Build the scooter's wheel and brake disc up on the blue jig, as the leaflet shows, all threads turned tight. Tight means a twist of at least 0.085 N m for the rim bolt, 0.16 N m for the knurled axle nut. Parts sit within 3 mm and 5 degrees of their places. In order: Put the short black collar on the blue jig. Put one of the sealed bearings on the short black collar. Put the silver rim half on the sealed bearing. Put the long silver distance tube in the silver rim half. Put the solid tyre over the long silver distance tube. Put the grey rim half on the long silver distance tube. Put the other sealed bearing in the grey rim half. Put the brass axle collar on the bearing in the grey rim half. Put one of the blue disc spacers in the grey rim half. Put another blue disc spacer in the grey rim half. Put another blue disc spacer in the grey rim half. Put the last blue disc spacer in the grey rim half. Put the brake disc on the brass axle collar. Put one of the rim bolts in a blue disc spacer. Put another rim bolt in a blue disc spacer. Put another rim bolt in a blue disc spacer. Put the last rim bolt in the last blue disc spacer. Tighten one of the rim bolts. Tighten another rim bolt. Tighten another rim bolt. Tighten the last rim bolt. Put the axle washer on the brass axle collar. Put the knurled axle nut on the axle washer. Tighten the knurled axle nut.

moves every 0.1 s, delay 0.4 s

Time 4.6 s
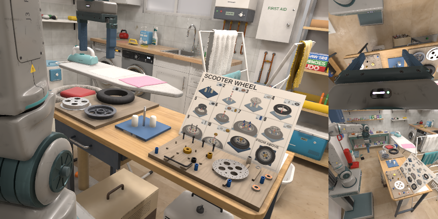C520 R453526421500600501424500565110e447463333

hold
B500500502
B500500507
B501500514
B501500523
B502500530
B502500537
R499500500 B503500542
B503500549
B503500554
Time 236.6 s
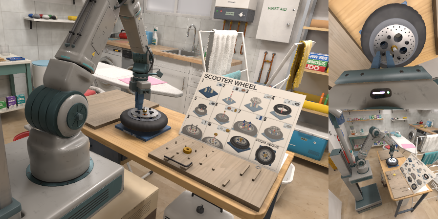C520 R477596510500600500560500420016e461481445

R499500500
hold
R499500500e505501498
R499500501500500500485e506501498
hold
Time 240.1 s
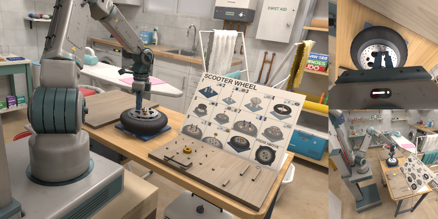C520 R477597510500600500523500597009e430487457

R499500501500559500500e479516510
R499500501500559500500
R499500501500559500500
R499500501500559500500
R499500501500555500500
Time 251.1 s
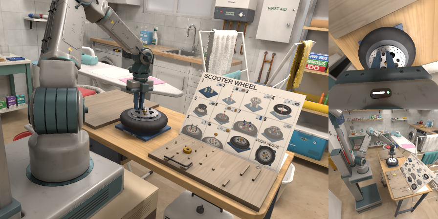C520 R477597510500600500572500569015e427489458

R500499500500440501500
R501500499500440501500
R500500500500441500500
R500500500500441500500
R500499500500440500500e515497495
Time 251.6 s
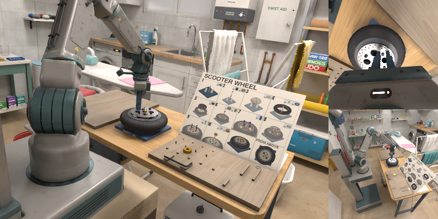C520 R477597511500600500475500597015e436485454

R501499500500440500500
R500500500500441500500
R500500500500441501500
R500500500500440501500
R500500499500440500500
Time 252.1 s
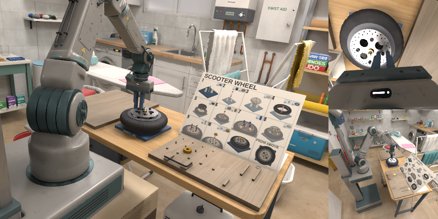C520 R477596511500600500403500524015e446482450

R500500499500441500500
R500500500500441500500e514500495
R500500501501441501500
R499500500501440501500
R500499499500440500500
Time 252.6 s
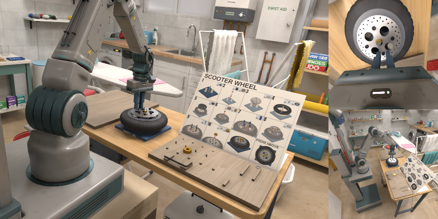C520 R477596510500600500432500427015e455481447

R500500500500440500500
R500500501500445500500
R501500500500465500500e508501498
R500500499500486500500
R499500500
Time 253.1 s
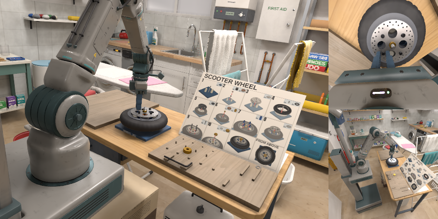C520 R477596510500600500531500405015e463481444

hold
R501499500500500500485
hold
hold
hold
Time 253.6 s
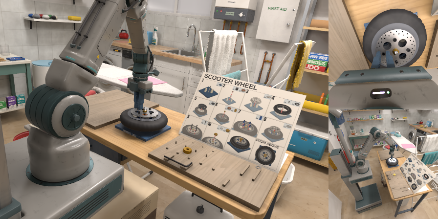C520 R477596510500600500575500434015e467482443

R499500500500504500500
R499500500500524500500
R499501500500546500500
R499501500500558500500
R499501500500560500500
R499501500500561500500
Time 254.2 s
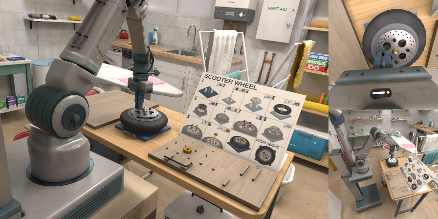C520 R477596510500600500574500433008e467482443

R499501500500561500500e480500506
R499501500500561500500
R499501500500560500500
R499501500499560500500
R499501501499561500500
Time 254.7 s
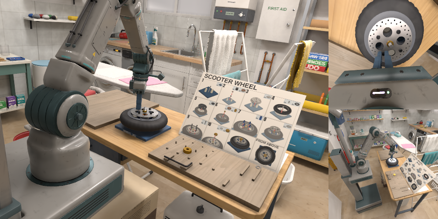C520 R477596510500600500489500401008e460481445

R499501501500561500500
R499501501500560500500
R499501501500560500500
R499501501500560500500e480504508
R499501501500560500500
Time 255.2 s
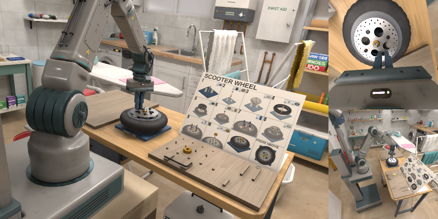C520 R477596510500600500407500463008e451481448

R499501501500560500500
R499501500500561500500
R499501500500561500500
R499501500500560500500
R499501500500560500500e478509509
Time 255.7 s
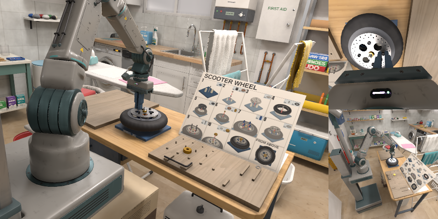C520 R477597510500600500423500564008e442483452

R499501500500560500500
R499501500500560500500
R499501500500560500500
R499501500499560500500
R499500500499560500500e478516511
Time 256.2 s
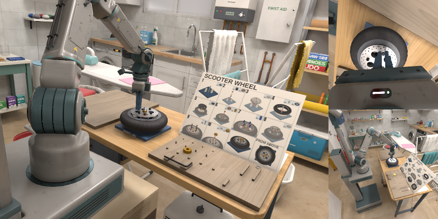C520 R477597510500600500520500598008e432486456

R499500500500558500500
R499500500500545500500
R499500500500529500500
R499500499500516500500
R499500499500508500500
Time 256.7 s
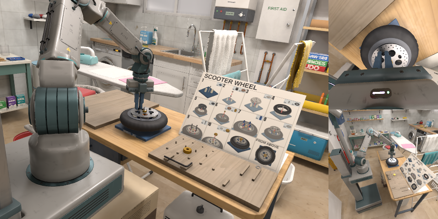C520 R477597510500600500596500529008e422492460

R499500499499504501500
R499500499499503501500
hold
hold
R499500499500518501500
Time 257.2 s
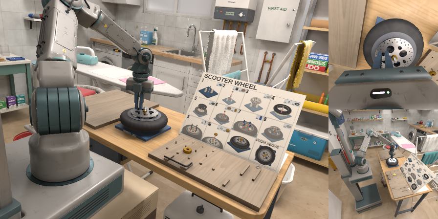C520 R477597511501600501598499480009e417496462

R499500499500535501500
R499500500500535500500
R499500500500525500500
R498501500500515500500
R498501500500508501500e496505502
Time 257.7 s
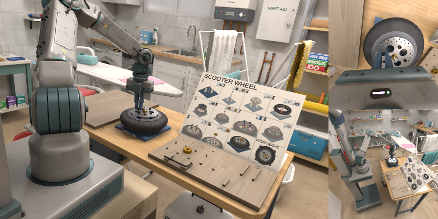C520 R477597510500600500595500469009e416497463

R498501500500503501500
R499501500500502501500
hold
hold
R499500500499499500510
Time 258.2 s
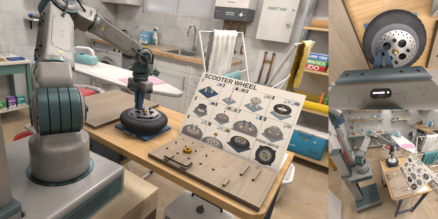C520 R477597510500600501574500433008e412500465

R498500500500499500507
hold
hold
R501500499499496500500
R501497500499476500500
